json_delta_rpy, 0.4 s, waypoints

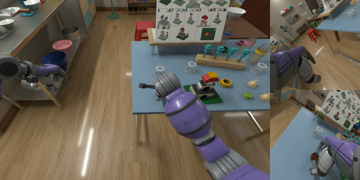R 525 -123 790, 0 -1 -100, 95 -32 0, 15, tips 18 26 107, 18 67 108, 6 44 67, -10 41 59. L 531 340 858, 0 0 -100, -97 26 0, 27, tips 14 -18 124, 15 -76 125, 7 -43 74, -10 -41 66. Base. Head 0 52. Camera 170 0 1279, 62 0 -79, 0 -100 0

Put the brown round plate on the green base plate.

{"right": {"position": {"x": -0.7, "y": -0.7, "z": 2.2}, "rotation": {"roll": 0.7, "pitch": 0.1, "yaw": 0.5}, "grip": 0.00, "thumb": {"thumb_x": 1.0, "thumb_y": 13.0, "thumb_z": -5.0}, "index": {"index_x": 2.1, "index_y": -13.0, "index_z": -6.0}, "middle": {"middle_x": 0.3, "middle_y": 0.5, "middle_z": -2.1}, "ring": {"ring_x": 0.0, "ring_y": 0.2, "ring_z": -0.5}}, "left": {"position": {"x": -0.1, "y": -0.2, "z": 0.3}, "rotation": {"roll": 0.0, "pitch": 0.1, "yaw": 0.0}, "grip": 0.27, "thumb": {"thumb_x": 0.1, "thumb_y": 0.4, "thumb_z": 0.0}, "index": {"index_x": 0.0, "index_y": -0.1, "index_z": -0.2}, "middle": {"middle_x": 0.0, "middle_y": 0.0, "middle_z": 0.1}, "ring": {"ring_x": -0.1, "ring_y": -0.4, "ring_z": -0.1}}, "base": {"forward": -0.1, "left": 0.2, "turn_left": 0.0}}
